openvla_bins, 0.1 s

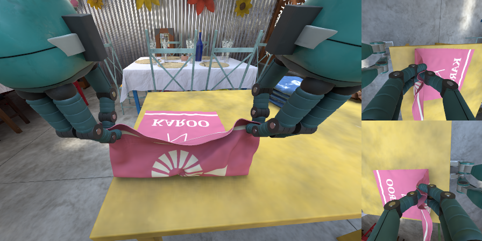R 122 7 184, -2 68 74, 1 74 -68, 0, tips 0 -5 145, 12 2 147, -12 0 146. L -112 13 185, -1 69 73, 0 -73 69, 0, tips 0 2 144, 12 2 145, -12 -4 147. Base. Head 0 35. Camera 1058, 0 -82 -57

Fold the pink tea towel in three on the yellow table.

128 128 128 128 128 128 0 128 128 128 128 128 128 128 128 128 128 128 128 128 128 128 0 128 128 128 128 128 128 128 128 128 129 128 128 128 128
